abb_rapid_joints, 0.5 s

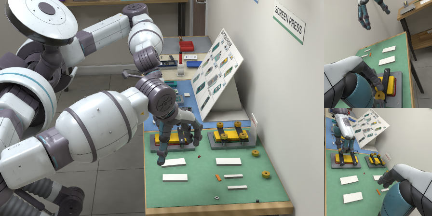R joints -7 99 60 118 112 -65 -13, 610 -349 164, -1 0 -100, 66 75 0, 119, tips 21 -14 152, 33 130 154, 9 130 154. L joints 141 48 -100 135 73 -51 42, 558 -12 60, 3 -4 -100, -58 82 -5, 17, tips 21 -36 153, 34 -75 155, 9 -73 154. Torso joints 279. Camera 593 -1417 838, -2 89 -45, 100 1 -2
T_ROB_R: MoveAbsJ [-7.5,98.7,59.9,118.3,111.8,-64.9,-13.4], vmax, fine, tool0;
T_ROB_R: g_MoveTo 119.0;
T_ROB_R: Set_thumb [21.1,-14.1,151.7];
T_ROB_R: Set_index [33.4,129.9,153.6];
T_ROB_R: Set_middle [9.0,130.0,154.3];
T_ROB_L: MoveAbsJ [141.2,47.6,-99.8,135.1,72.9,-51.0,41.6], vmax, fine, tool0;
T_ROB_L: g_MoveTo 17.5;
T_ROB_L: Set_thumb [21.1,-36.3,153.4];
T_ROB_L: Set_index [33.5,-75.1,154.9];
T_ROB_L: Set_middle [8.9,-73.3,154.5];
Set_torso [278.8];

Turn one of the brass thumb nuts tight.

T_ROB_R: Set_thumb [21.2,-14.2,152.0];
T_ROB_R: Set_index [33.8,130.3,153.2];
T_ROB_R: Set_middle [9.0,130.2,154.2];
T_ROB_L: MoveAbsJ [141.2,47.8,-99.8,134.9,73.8,-50.5,40.0], vmax, fine, tool0;
T_ROB_L: g_MoveTo 0.0;
T_ROB_L: Set_thumb [23.1,-58.3,146.8];
T_ROB_L: Set_index [31.6,-63.2,150.9];
T_ROB_L: Set_middle [7.9,-63.7,149.9];
